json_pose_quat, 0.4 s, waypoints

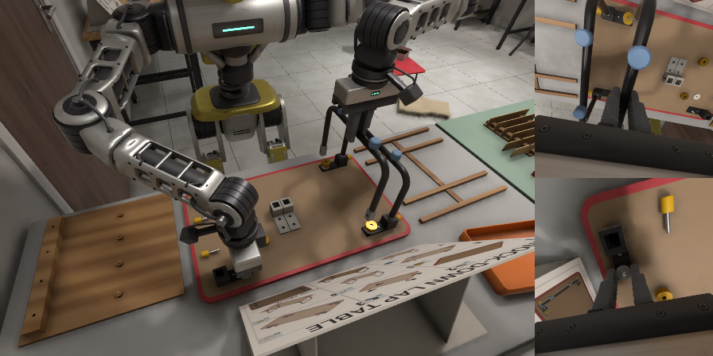R 525 -103 37, 0 0 -100, -100 -6 0, 20. L 396 175 217, 0 0 -100, 6 -100 0, 13. Base. Camera 813 -124 591, -67 17 -72, 27 96 -2
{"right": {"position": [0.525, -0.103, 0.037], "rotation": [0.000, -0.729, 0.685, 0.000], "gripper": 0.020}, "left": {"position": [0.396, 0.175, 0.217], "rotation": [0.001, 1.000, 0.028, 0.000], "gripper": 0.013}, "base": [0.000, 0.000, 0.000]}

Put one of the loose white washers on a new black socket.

{"right": {"position": [0.525, -0.103, 0.031], "gripper": 0.000}, "left": {"gripper": 0.000}}
